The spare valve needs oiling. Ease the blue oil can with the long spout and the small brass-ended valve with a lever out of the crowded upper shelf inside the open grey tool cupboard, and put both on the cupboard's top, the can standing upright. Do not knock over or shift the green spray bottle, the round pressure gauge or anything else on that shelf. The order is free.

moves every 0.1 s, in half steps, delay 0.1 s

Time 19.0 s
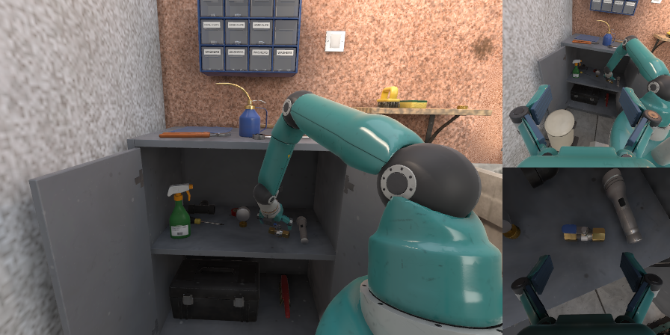C515 R525612463524576560593500462096e531503404 L485490261484511598598494517096e555445200

hold
R501512514500506500500
R505528528500510500500
R512542535498508500500
R516542537500504500500
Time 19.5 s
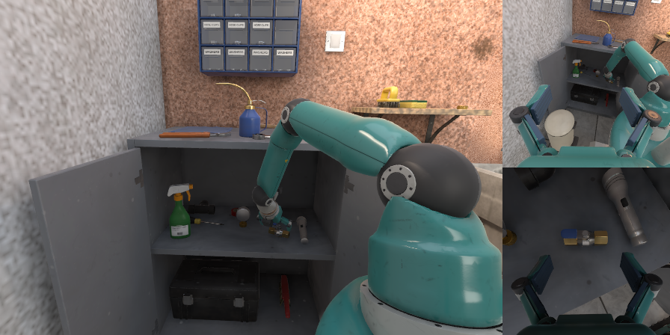C515 R526616467527577558591500458096e530507405 L485490261484511598598494517096e555445200

R517540533
R515536529
R511530525
R509524520
R509518514
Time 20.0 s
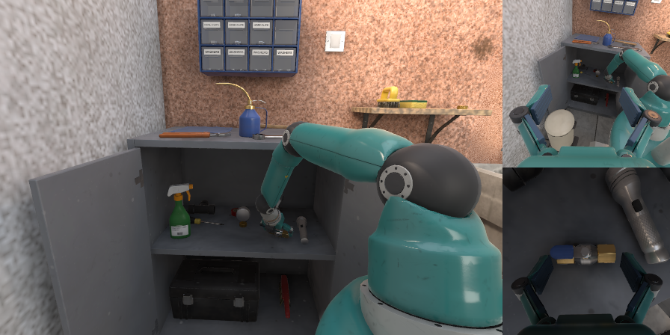C515 R529627476528577558590500457096e532521407 L485490261484511598598494517096e555445200

R508512510
R502504506
R500500502
hold
R500498500500500500476
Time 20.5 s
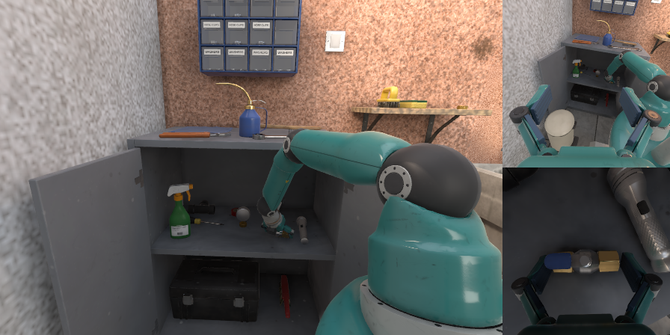C515 R531630478528577558590500457096e533526407 L485490261484511598598494517096e555445200

hold
hold
hold
hold
hold
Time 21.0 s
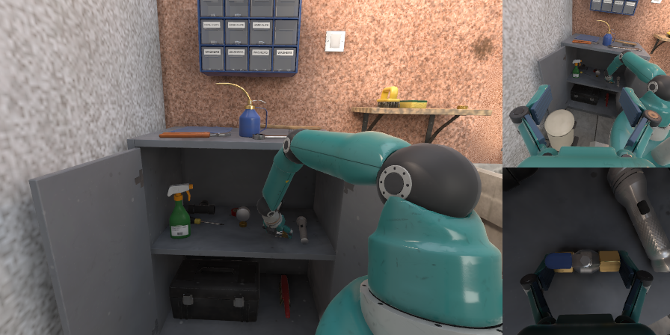C515 R531630478528577558590500457085e533526407 L485490261484511598598494517096e555445200

R500496500
R500484500
R500470500
R500454500
R500446500
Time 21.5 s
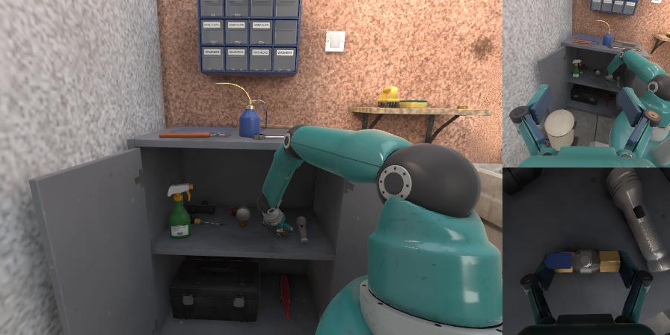C515 R531626478528577558590500457085e533523407 L485490261484511598598494517096e555445200

R500448500
R500456500
R500474500
hold
hold
